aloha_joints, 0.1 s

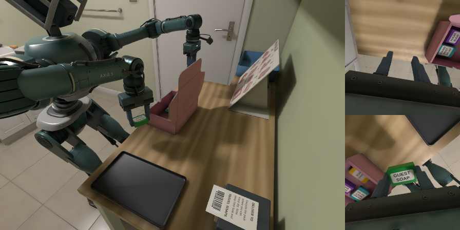R joints 116 38 -110 114 108 -80 114, 399 -136 107, -1 -1 -100, -70 -72 2, 55. L joints 103 45 -89 78 97 -102 17, 532 286 170, 0 0 -100, -29 -96 0, 44. Torso joints 286. Base. Camera 643 -589 509, -20 77 -61, 97 23 -2
[1.801, 0.780, -1.557, 1.359, 1.696, -1.781, 0.304, 0.40, 2.023, 0.663, -1.920, 1.983, 1.878, -1.397, 1.998, 0.50, 0.286, 0.000, 0.000, 0.000]

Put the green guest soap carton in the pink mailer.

[1.800, 0.780, -1.556, 1.359, 1.696, -1.780, 0.304, 0.40, 1.962, 0.464, -1.861, 1.827, 1.890, -1.394, 1.808, 0.46, 0.286, 0.000, 0.000, 0.000]
